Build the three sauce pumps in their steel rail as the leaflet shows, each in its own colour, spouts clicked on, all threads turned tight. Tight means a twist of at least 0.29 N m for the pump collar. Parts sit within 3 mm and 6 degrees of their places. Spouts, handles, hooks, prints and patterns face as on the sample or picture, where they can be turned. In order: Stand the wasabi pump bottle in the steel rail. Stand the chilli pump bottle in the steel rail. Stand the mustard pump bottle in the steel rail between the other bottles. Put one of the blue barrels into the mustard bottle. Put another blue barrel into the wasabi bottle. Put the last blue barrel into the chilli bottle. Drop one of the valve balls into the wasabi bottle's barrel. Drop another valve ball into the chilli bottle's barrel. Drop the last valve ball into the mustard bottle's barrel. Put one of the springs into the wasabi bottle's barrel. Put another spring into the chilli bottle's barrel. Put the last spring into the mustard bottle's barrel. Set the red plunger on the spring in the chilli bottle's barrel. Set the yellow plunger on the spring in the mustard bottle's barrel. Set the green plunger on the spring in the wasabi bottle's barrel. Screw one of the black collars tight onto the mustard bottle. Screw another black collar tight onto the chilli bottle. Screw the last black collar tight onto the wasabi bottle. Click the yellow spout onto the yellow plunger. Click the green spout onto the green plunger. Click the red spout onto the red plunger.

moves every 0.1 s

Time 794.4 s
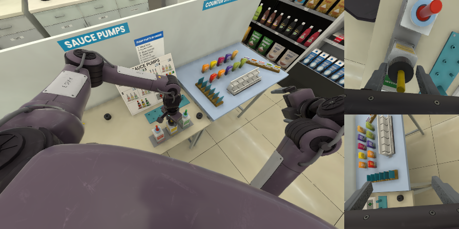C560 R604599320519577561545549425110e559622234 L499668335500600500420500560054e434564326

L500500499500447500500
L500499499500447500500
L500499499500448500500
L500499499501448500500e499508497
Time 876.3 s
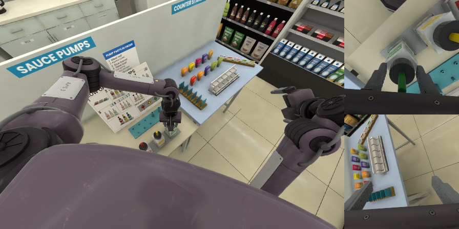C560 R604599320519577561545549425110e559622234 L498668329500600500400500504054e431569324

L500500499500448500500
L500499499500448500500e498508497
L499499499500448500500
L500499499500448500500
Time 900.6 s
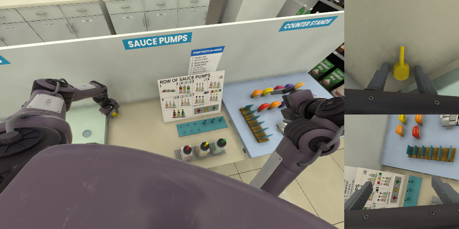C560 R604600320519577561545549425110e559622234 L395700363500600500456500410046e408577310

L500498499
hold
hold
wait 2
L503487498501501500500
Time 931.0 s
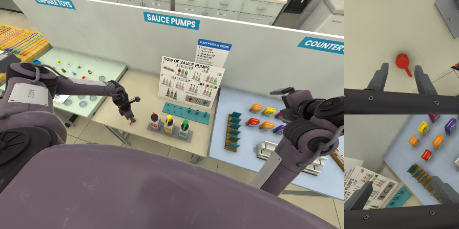C560 R604601320519577561545549425110e558623234 L430691353500600500550500413048e403565311

L503508498
L504517498
L503520498
L502518499e513511506
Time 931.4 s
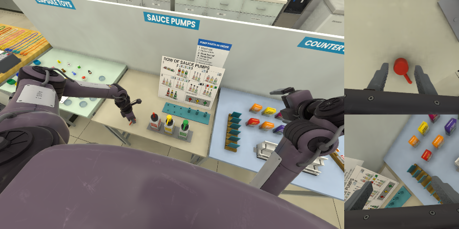C560 R604601320519577561545549425110e558623234 L431697352500600499550500413048e406569312

L500510499
hold
hold
L501499498501500500465
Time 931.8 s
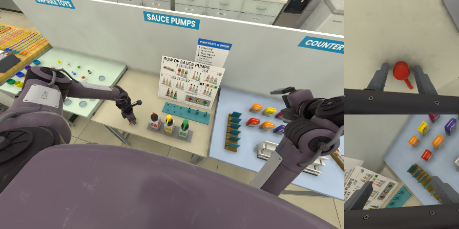C560 R604600320519577561545549425110e559622234 L431700352500600500550500413048e408569313

hold
L501499499500500500500
hold
hold
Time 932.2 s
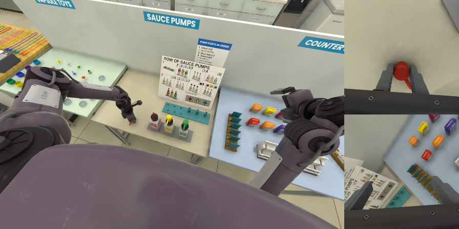C560 R604600320519577561545549425110e559622234 L431700352500600500550500413029e408569313

hold
hold
hold
L500488499
L501476499
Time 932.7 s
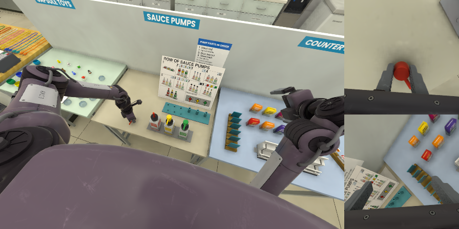C560 R604600320519577561545549425110e559622234 L431696352500600500550500413028e407568313

L502464498500498500500
L505456497500497500500
L509452497500496500500
L515452495499496500500e490480495
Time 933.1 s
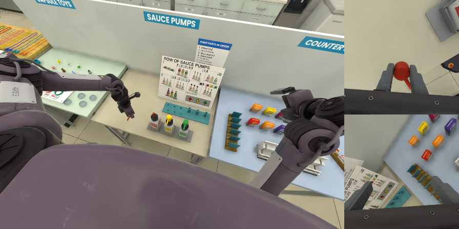C560 R604600320519577561545549425110e559622234 L434677352500600501554500416028e399559309

L521454494499496500500e495483498
L527458492500496501500e498485500
L533463490500496501500
L538468489499497500500
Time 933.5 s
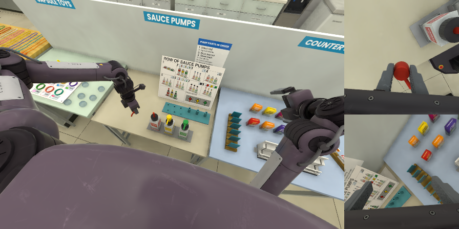C560 R604600320519577561545549425110e559622234 L447659349500600500559500419028e397552308

L542473489499497500500
L544477488500496500500
L544481488500496500500
L541485488500497500500e526496519
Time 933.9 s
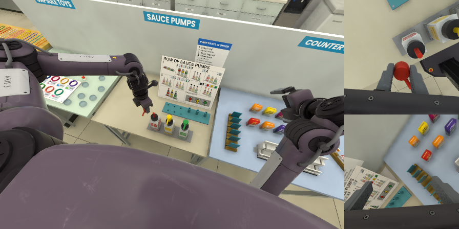C560 R604600320519577561545549425110e559622234 L466650344500600500563500423028e404551314

L532492490500498500500
L521499493500498500500
L510502496
L503501498
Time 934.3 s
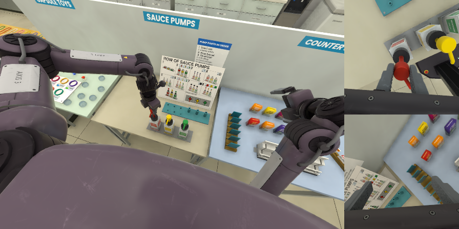C560 R604600320519577561545549425110e558622234 L473649342499600500565500424028e410550319

L500500499500500499500
hold
hold
L500503499
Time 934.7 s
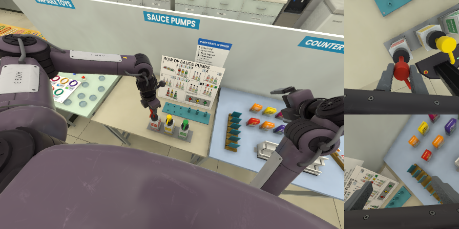C560 R604600320519577561545549425110e559622234 L473650342500600500565500424028e410550318

L500507500500499500500
L500509500
L499509499
L500509498
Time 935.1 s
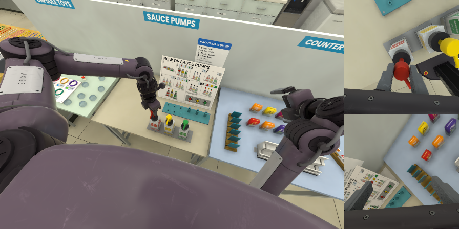C560 R604600320519577561545549425110e559622234 L473654342500600500566499425028e411552319

L500508499
L500508499
L500509498
L500512498
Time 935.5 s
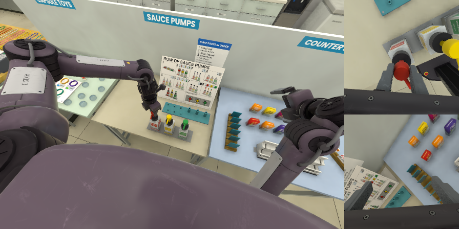C560 R604600320519576562545549425110e559623234 L473656343500600500566500425028e412554320

L499514499
L499514499500500500500
hold
hold
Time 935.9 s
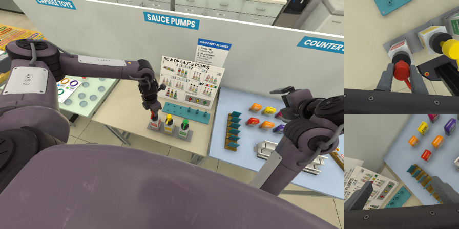C560 R604600321519577562545549425110e559623236 L474656344500600500566501424028e412554321

hold
L498509498
L498504498
L498498499
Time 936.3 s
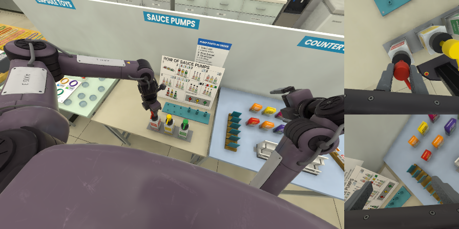C560 R604600320519577561545549425110e559622235 L473656343500600500566500424028e412554320

L499493498
L500492498
hold
hold
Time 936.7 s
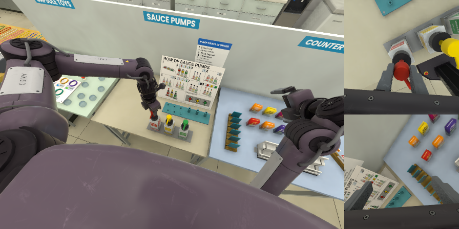C560 R604600319519577561545549425110e559622234 L473654342500600500566500425028e411553319

hold
hold
L500502499
L500504499
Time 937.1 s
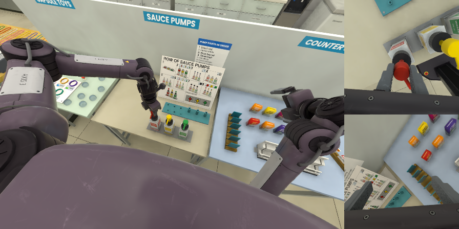C560 R604600320519577561545549425110e559622234 L473655342500600500566500425028e411553319

L500503498
L500501498
L500500499
L500500499
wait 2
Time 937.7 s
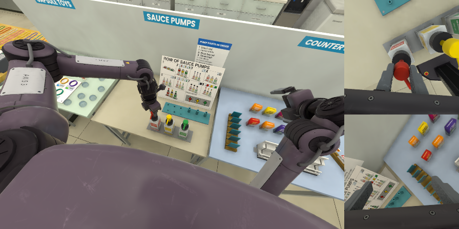C560 R604600320519577561545549425110e559622234 L473656342500600500566500425028e411554319

L500499499500500500519
hold
hold
hold
hold
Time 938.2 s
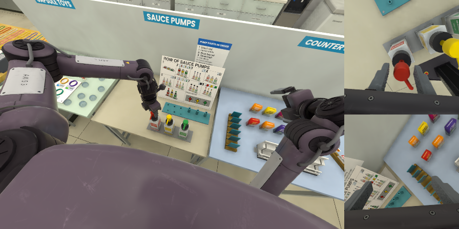C560 R604600320519577561545549425110e559622234 L473656342500600500566500424045e411554319

hold
hold
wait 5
L500490498e501493501
L500480500500500500521
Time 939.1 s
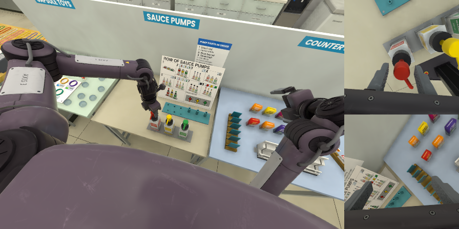C560 R604600320519577561545549425110e559622234 L473655342500600500566500425047e411552319

L502473509
L504472519
L507476531500499500500
L509482538e522488511
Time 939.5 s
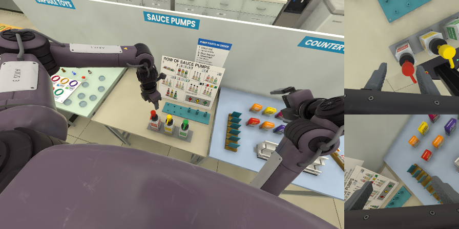C560 R604600320519577562545549425110e559623234 L475643351500600500566500425061e413548320

Re501500501 L509487539e527484512
L508490537500499500500e527489511
L506496527
L503501516
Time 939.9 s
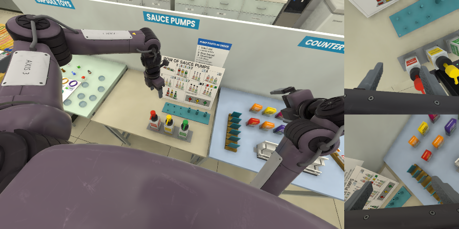C560 R604600319519577561545549425110e558622233 L477639367500600499567499426068e423543324

L501502507
hold
hold
hold
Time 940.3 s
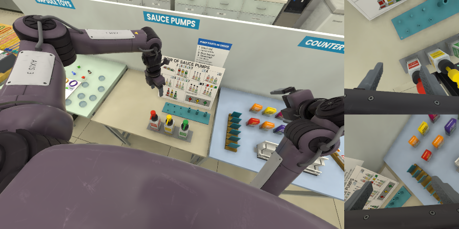C560 R604600319519577561545549425110e559623234 L478640369500600500567499426068e425544325

hold
hold
hold
hold
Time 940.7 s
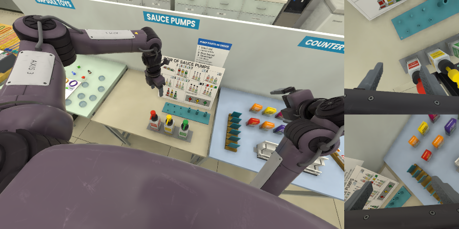C560 R604600319519577561545549425110e559622234 L478640369500600500567499426068e425544325

hold
hold
hold
hold
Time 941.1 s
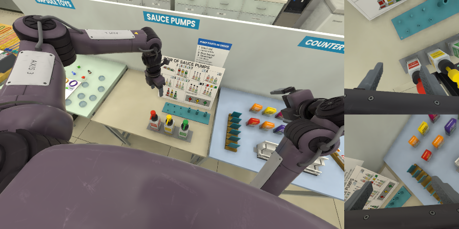C560 R604600319519577561545549425110e559622234 L478640369500600500567499426068e425544325

done
